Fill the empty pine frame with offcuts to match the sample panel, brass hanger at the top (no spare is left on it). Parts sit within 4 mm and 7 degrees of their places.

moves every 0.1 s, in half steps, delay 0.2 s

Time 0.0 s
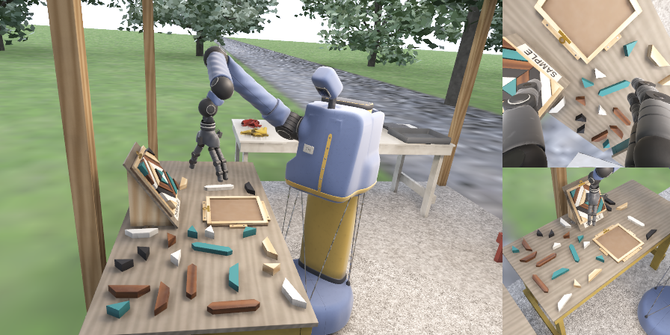C521 R462636595500600500578499437152t500408677i515590678m485590678e460531705

R503498501
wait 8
R504496500t500501500i500499500m500499500
R504492500t500509500i500491500m500491500
R503490501t500512500i500488500m500488500
R503492501t500511499i500489499m500489499
Rt500508499i500490499m500490499
Rt500507500i500489500m500489500
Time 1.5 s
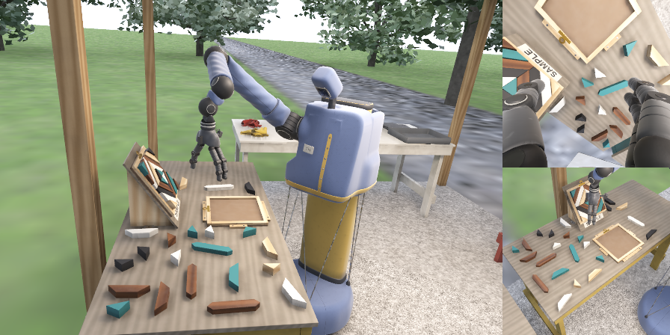C521 R463635595500600500578499437143t500416677i515582679m485582679e460530705

Rt500506500i500488500m500488500
Rt500506500i500488500m500488500
Rt500507500i500488500m500488500
R506494501t500508500i500488500m500488500
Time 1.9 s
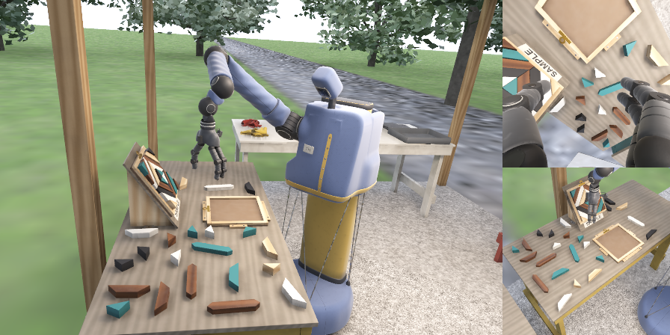C521 R463635595500600500578499437120t500426677i515568678m485568678e460530705

Rt500508500i500488500m500488500
R506494501t500509500i500488498m500488498
Rt500509500i500488493m500488493
Rt500510500i500488488m500488488
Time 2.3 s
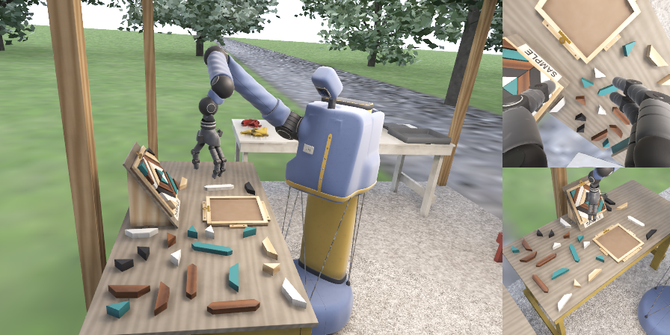C521 R463635595500600500578499437096t500435677i515554678m485554678e461530705

Rt500510500i500487485m500487485
Rt500510499i500489489m500489489
R503492501t500512491i500490494m500490494
R503484501t500512486i500498498m500498498e498490497
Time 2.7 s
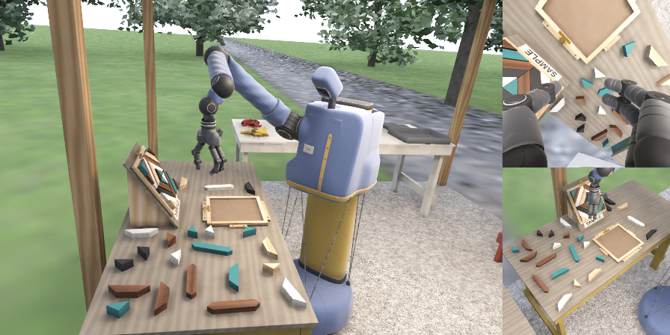C521 R463634595500600500578499437068t500447677i515537666m485537666e461530705

R504474500t500511484i500496499m500496499e498478497
R504466500t500510490e497470495
R504460500t500508495e495468496
R503450501t500507499e498462497
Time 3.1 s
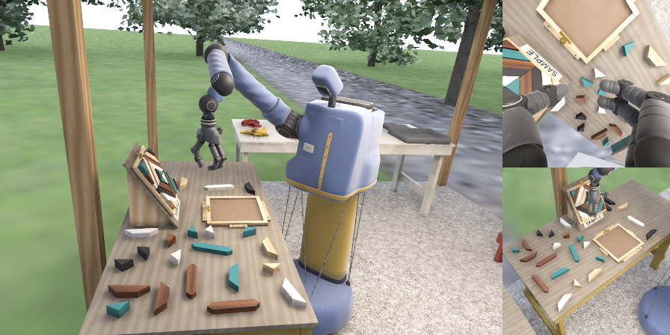C521 R463632595500600500578499437045t500462664i515529660m485529660e461527705

R503446501t500497503i500497499m500497499e502458499
R503448501t500503500i500492497m500492497e501460497
R503452501t500502499i500500501m500500501e498462497
R503458501i500502501m500502501e495464496
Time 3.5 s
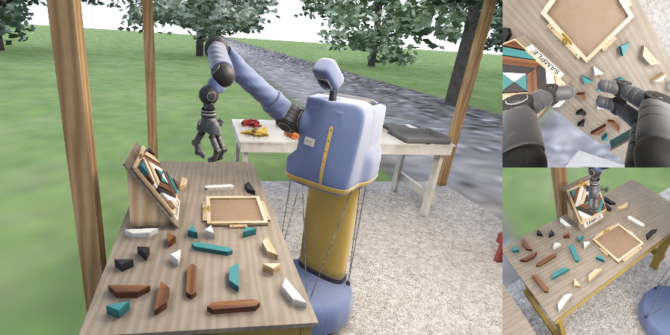C521 R463622595500600500578499437035t500470659i515527660m485527660e461518705

R503454501e498460497
R504456500e498462497
R504454500e498464497
R503456501e498464497
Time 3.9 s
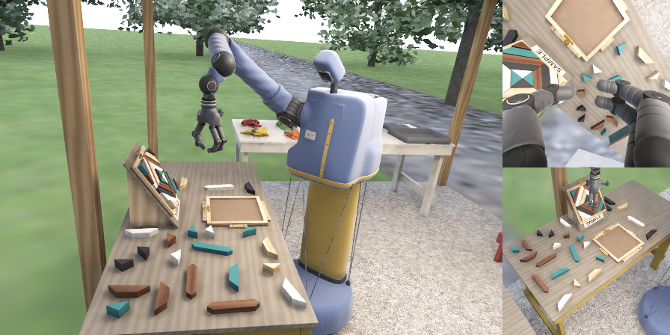C521 R463613595500600500578499437032t500472658i515526660m485526660e461509705

R503458501e496464498
R506456501e495464496
R504452500e498462497
R503458501e498464497
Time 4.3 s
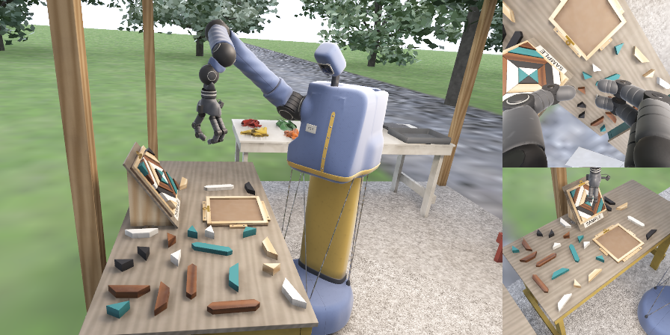C521 R463604595500600500578499437032t500472658i515526660m485526660e461500705

R503458501e498464497
R503458501e496464498
R504454500e498462497
R506458501e497464495
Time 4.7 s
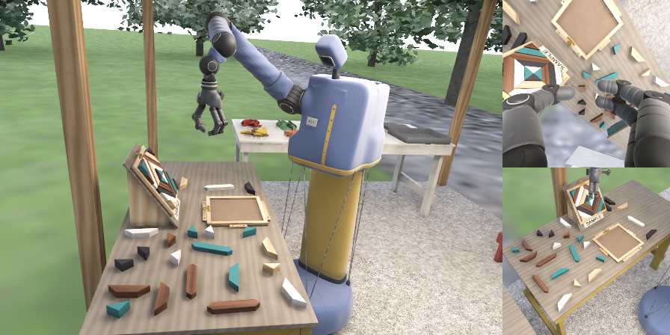C521 R463596595500600500578499437032t500472658i515526660m485526660e461491705

R506456501e496464498
R503456501e496464498
R503456501e498464497
R504458500e497464495
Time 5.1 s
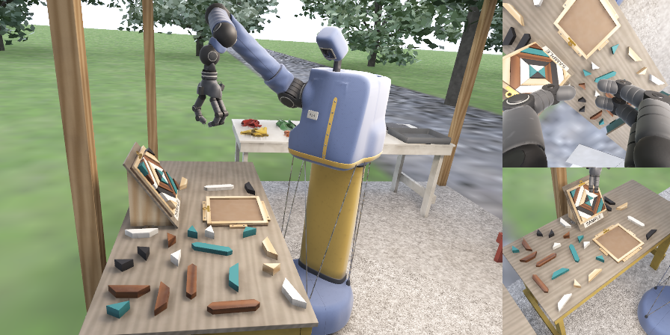C521 R463586595500600500578499437032t500472658i515526660m485526660e461482705

R504456500e497462495
R504454500e498460497
R504454502e498462497
R504456502e496464498
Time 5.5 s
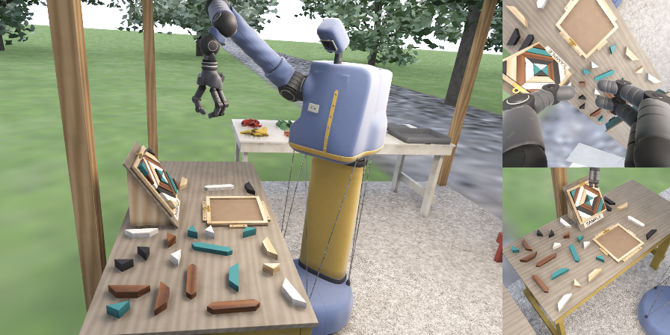C521 R463578595500600500578499437032t500472658i515526660m485526660e461473705

R504456500e495464496
R504462500e494466494
R504470500e494470494
R503480501e495482496
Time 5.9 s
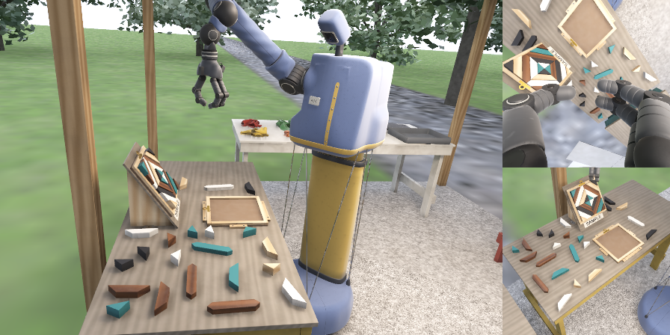C521 R463568595500600499578499437032t500472658i515526660m485526660e461464705

R503488501
hold
R506494501
hold
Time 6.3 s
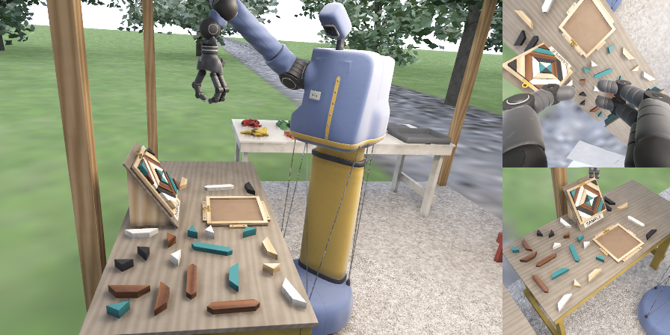C521 R463564595500600500578500437032t500472658i515526660m485526660e461459705

hold
hold
B501502500
B505506501
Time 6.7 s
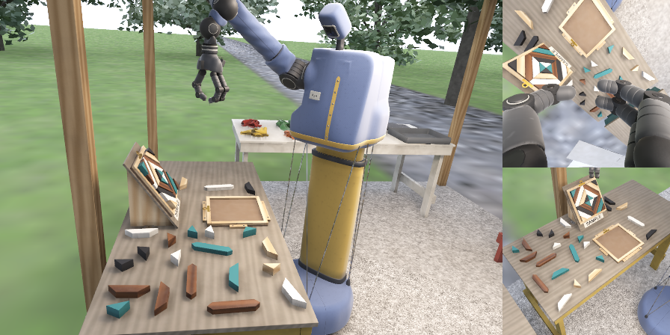C521 R463564595500600500578499437032t500472658i515526660m485526660e461459705

B510511503
B516518505
B521524506
B525529506
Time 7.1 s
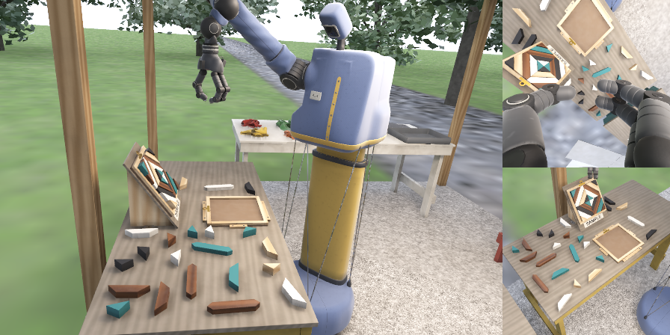C521 R464563590500600499578499438032t500472658i515526660m485526660e462459701

B529534508
B534539509
B537543510
B540546511
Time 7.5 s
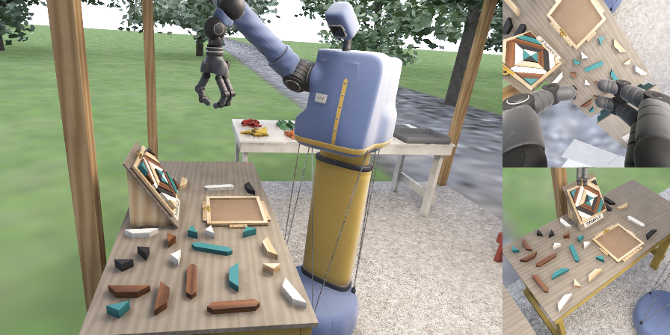C521 R471564568500600500580499439032t500472658i515526660m485526660e465459681

B542549512
B545552513
B546554513
B547555513
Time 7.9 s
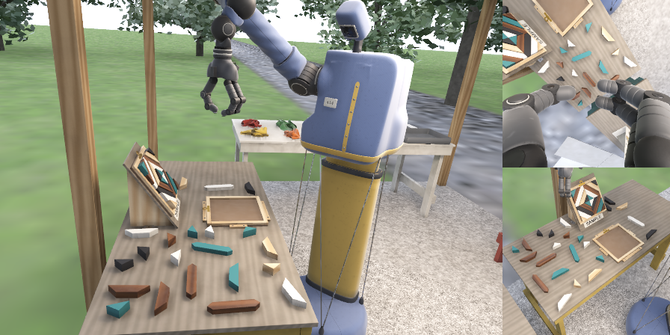C521 R480564537500600500581499442032t500472658i515526660m485526660e471459651

B548555513
B547554513
B545553513
B544552513
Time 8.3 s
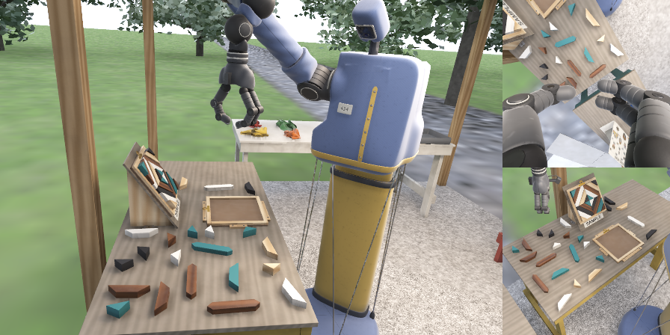C521 R494564502500600500584500445032t500472658i515526660m485526660e479459615

B542549512
B540546511
B536541510
B532538509
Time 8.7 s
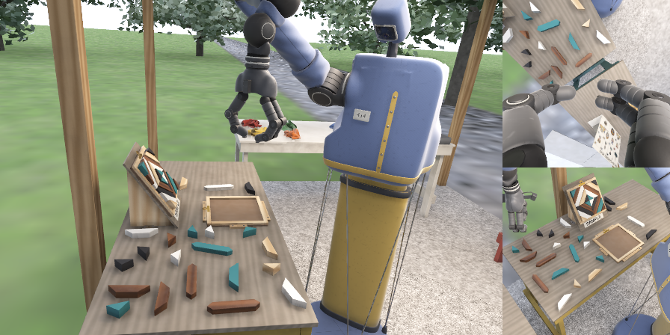C521 R505564473500600500585500448032t500472658i515526660m485526660e489459582

B528533508
B524528507
B519521505
B514516504
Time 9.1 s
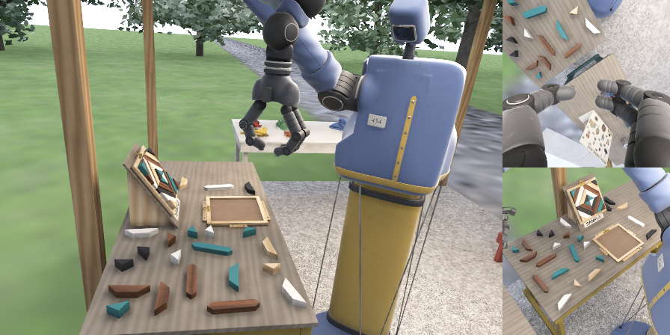C521 R517564446500600500587500451032t500472658i515526660m485526660e496459558

B509510503
hold
hold
hold
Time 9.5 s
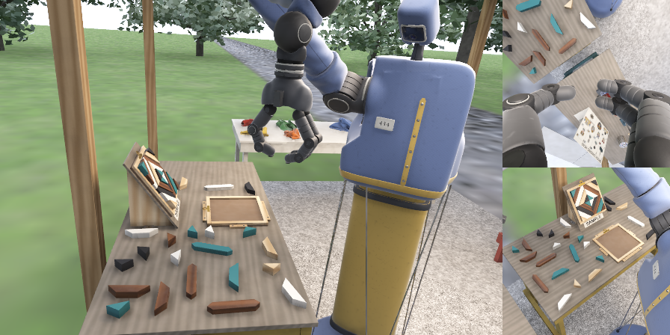C521 R521564437500600500587500452032t500472658i515526660m485526660e500459547

R504498500
R506504494
R504510495500502500500
R499516498500504500500
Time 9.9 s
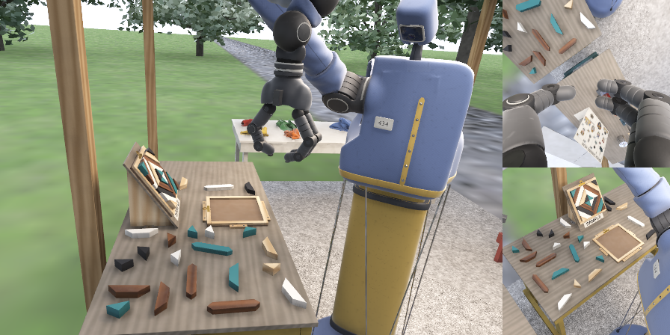C521 R521563438500600499587499452032t500472658i515526660m485526660e500459546

R495522503500504500500
R493530504500504500500
R492538502500506500500e474538488
R490544499499508498500
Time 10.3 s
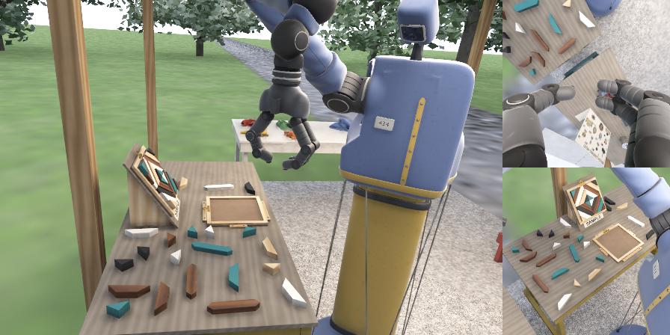C521 R520568437501600500586499449032t500472658i515526660m485526660e499461545

R490554499499510498500
R489558502500510500500
R489564505500512500500e465558489
R487568506499514498500e458566493
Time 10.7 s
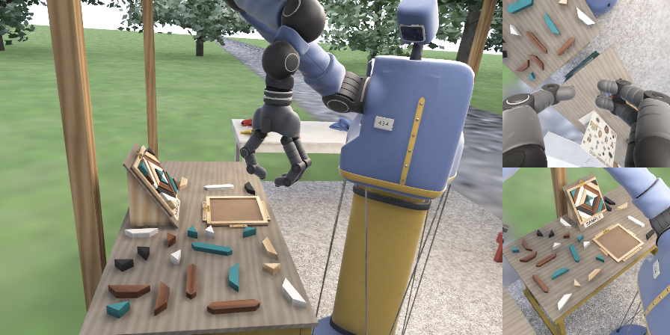C521 R517579437502600500583499444032t500472658i515526660m485526660e493469543

R484574508499514498500e459568495
R485578509499514498500e460568496
R485584514499516498500e460572499
R486586516499516498500e461574501
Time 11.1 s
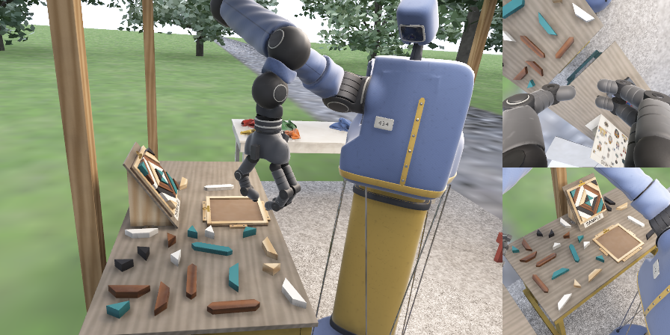C521 R513595438503600500577498436032t500472658i515526660m485526660e486481542

R485588518500518500500e462578503
R487590520500518500500e462580507
R486588523500518500500e464580510
R486590527500518500500e465580515
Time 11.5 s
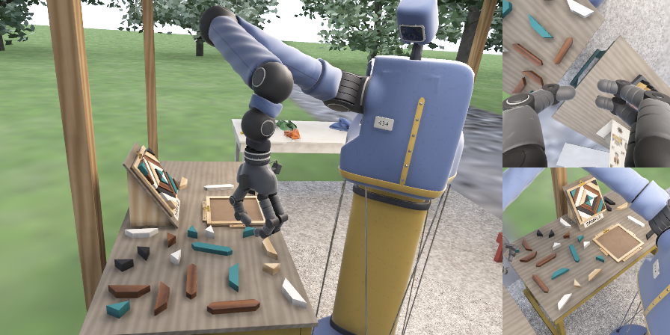C521 R509615441504600500568497427032t500472658i515526660m485526660e478496542

R487588529498520501500e467578518
R488588533498520501500e469578519
R489586535500520500500e472578520
R489584535500520500500e474574523
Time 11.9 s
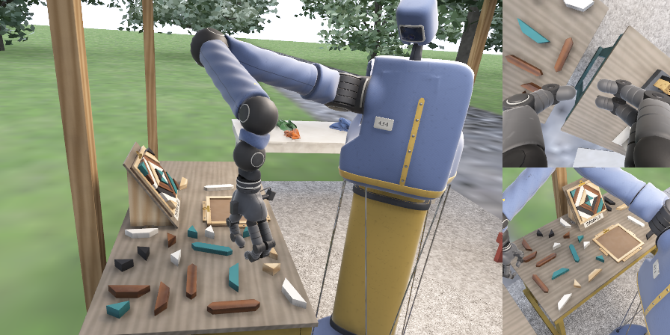C521 R505635447504600499556497417032t500472658i515526660m485526660e471512545

R490580537500520500500e476570526
R491576539500518500500e479568527
R492570540499518503500e480566529
R494566539499518503500e483562529
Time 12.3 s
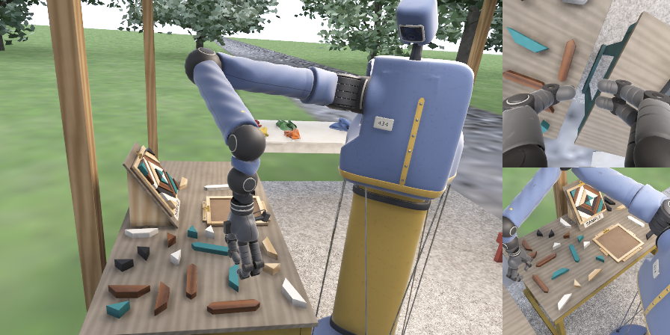C521 R502653454504600499543498410032t500472658i515526660m485526660e465527549

R493562537499516503500e486558527
R493558537501516502500e488552526
R493548535501514502500
R495544534501512502500e490542525
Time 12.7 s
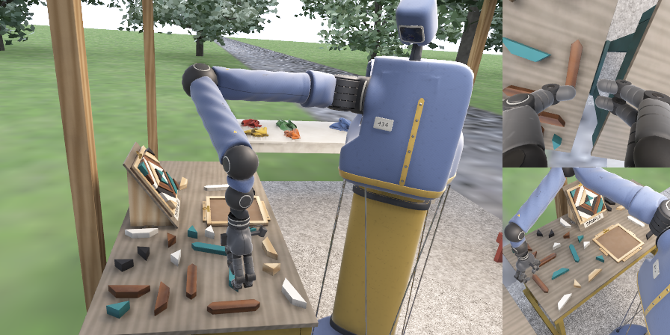C521 R500668463502600499532499405032t500472658i515526660m485526660e462540555

R497538530499512503500e490538522
R498534527499510503500e494534520
R498526523499508503500e495528515
R500520519501506502500e497522514
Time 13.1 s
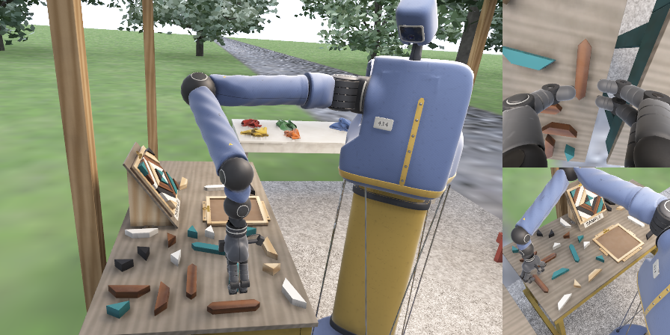C521 R498678469501600500522499403032t500472658i515526660m485526660e460548560

R501512513500504500500
R502506508500504500500
R501506506
hold
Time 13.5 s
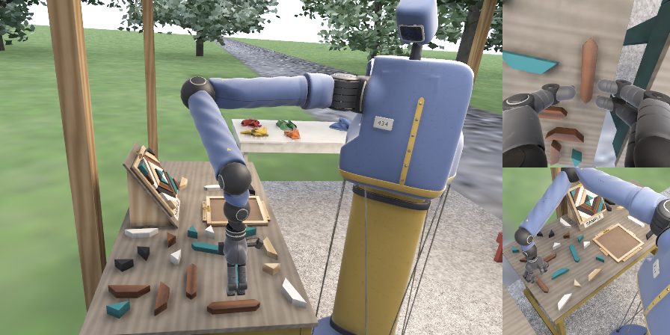C521 R498682473500600500518500402032t500472658i515526660m485526660e459552563

R503496501
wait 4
R502496499
hold
hold
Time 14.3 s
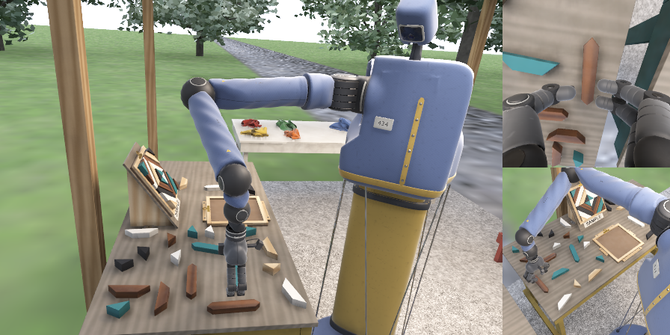C521 R498683473500600500518500402032t500472658i515526660m485526660e459552563

hold
R503504501
R503514501
R503528501
R503538501
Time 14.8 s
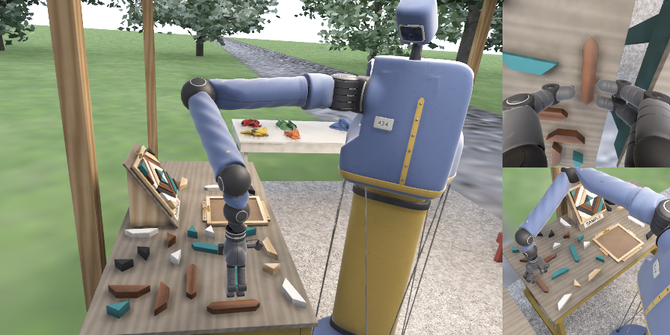C521 R497684473500600500518500402032t500472658i515526660m485526660e459553563

R504534502
R504518502
R504506500
hold
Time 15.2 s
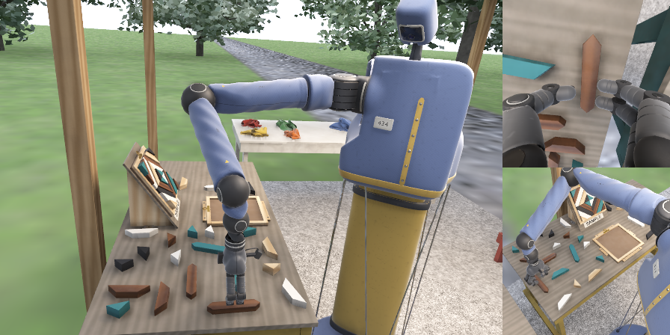C521 R497691473500600500518500402032t500472658i515526660m485526660e460557562

hold
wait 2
R504502500
R506508499
R507516496
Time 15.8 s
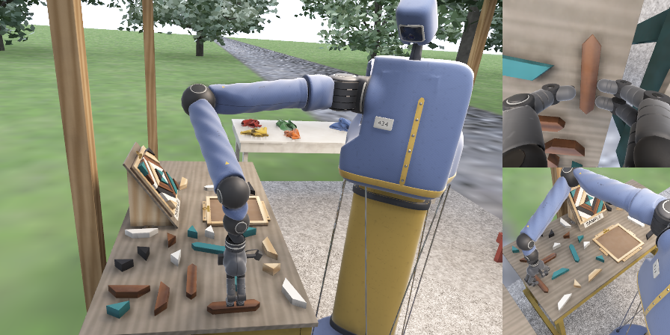C521 R498692473500600500518500402032t500472658i515526660m485526660e460558562

R507520496
R505524497
R503528498498498501500e503512493
R503522501
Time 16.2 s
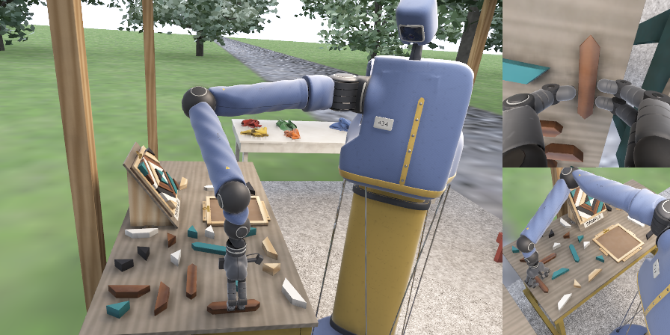C521 R499696472500600500518500402032t500472658i515526660m485526660e460560560

R504512502t500504500i500496500m500496500
R504504502t500505500i500495500m500495500
R503500501i500495500m500495500
R503500501t500501499i500499499m500499499
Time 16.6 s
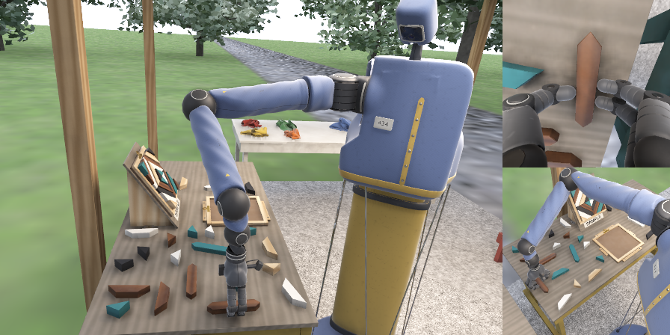C521 R499701472500600500518500402031t500472658i515526660m485526660e461562558

R503500501t500504498i500497498m500497498
R503494501t500507496i500494497m500495497
R502484503t500508496m500494497
R502464508t500507497i500494498m500494498
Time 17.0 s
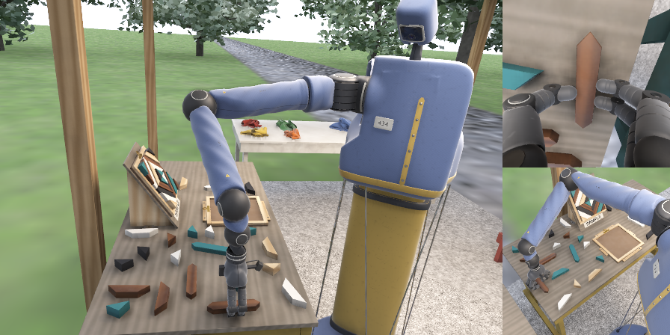C521 R499701472500600500518500402028t500474658i515524660m485524660e461562558

R502448518500498500500t500508497i500494498m500494498
R498444534500496500500
R495450553500494500500i500493498m500493498
R492466578502492499500t500509496e483480572
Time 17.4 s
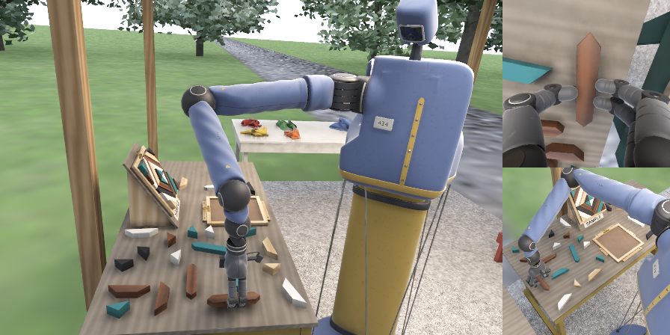C521 R498695473500600499519499402026t500475658i515523660m485523659e460559562

R491484595502488499500e483486586
R488494613500486500500e483492607
R485498629500484500500e488500622
R485496636502484499500e491494635
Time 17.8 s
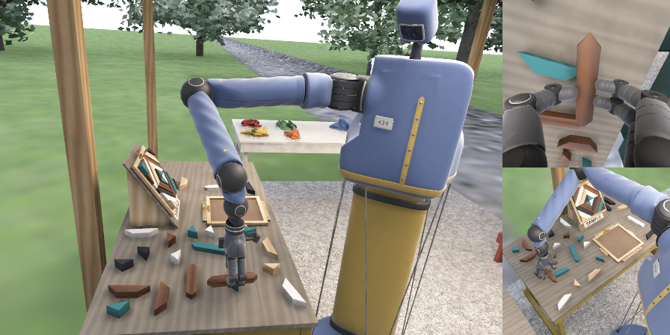C521 R496688492500600499527499404026t500475659i515523660m485523660e456554577

R485496639502484499500
R486498638502484499500
R485496639501484502500
R486498638501484502500
